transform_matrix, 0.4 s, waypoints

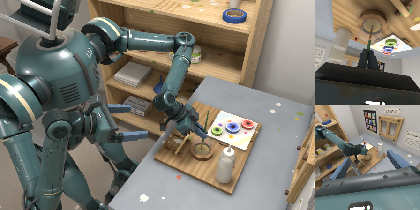R 397 -78 1170, 51 77 -38, 84 -54 3, 110. L 517 168 945, 64 27 -72, -38 92 1, 8. Base. Camera 753 -504 1726, -40 62 -67, 85 52 -3
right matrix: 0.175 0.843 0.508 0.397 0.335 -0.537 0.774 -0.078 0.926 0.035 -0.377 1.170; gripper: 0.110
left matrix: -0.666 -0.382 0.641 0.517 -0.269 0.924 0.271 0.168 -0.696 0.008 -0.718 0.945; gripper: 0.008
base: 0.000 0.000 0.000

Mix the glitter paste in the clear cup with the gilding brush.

right matrix: 0.176 0.843 0.508 0.397 0.335 -0.537 0.774 -0.078 0.926 0.034 -0.377 1.170
left matrix: -0.668 -0.389 0.634 0.517 -0.283 0.921 0.267 0.165 -0.688 -0.001 -0.726 0.944; gripper: 0.000
